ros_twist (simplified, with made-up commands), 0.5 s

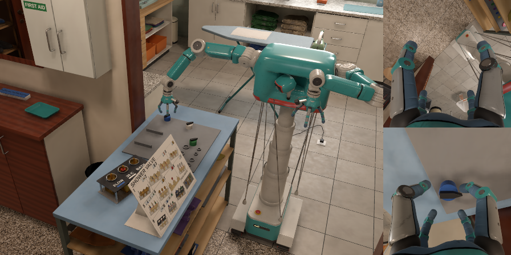R 164 -741 74, 0 -1 -100, 44 -90 1, 74, tips 0 -47 124, 38 0 123, 0 40 124, -39 0 123. L 396 141 390, 0 0 -100, 0 -100 0, 126, tips 0 73 123, 73 0 123, 0 -73 123, -73 0 123. Base. Camera 2054 202 1348, -77 -31 -55, -39 92 2

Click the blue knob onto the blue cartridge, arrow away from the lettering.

right_twist: {linear: {x: 0.000, y: -0.001, z: 0.001}, angular: {x: 0.00, y: 0.00, z: 0.00}}
right_gripper: {position: 0.051}
right_thumb: {thumb_x: 0.000, thumb_y: 0.015, thumb_z: -0.002}
right_index: {index_x: -0.014, index_y: 0.000, index_z: -0.002}
right_middle: {middle_x: 0.000, middle_y: -0.007, middle_z: -0.002}
right_ring: {ring_x: 0.014, ring_y: 0.000, ring_z: -0.002}
left_twist: {linear: {x: 0.000, y: 0.000, z: 0.000}, angular: {x: 0.00, y: 0.00, z: 0.00}}
left_gripper: {position: 0.126}
left_thumb: {thumb_x: 0.000, thumb_y: 0.000, thumb_z: 0.000}
left_index: {index_x: 0.000, index_y: 0.000, index_z: 0.000}
left_middle: {middle_x: 0.000, middle_y: 0.000, middle_z: 0.000}
left_ring: {ring_x: 0.000, ring_y: 0.000, ring_z: 0.000}
cmd_vel: {linear: {x: 0.000, y: 0.000}, angular: {z: 0.000}}
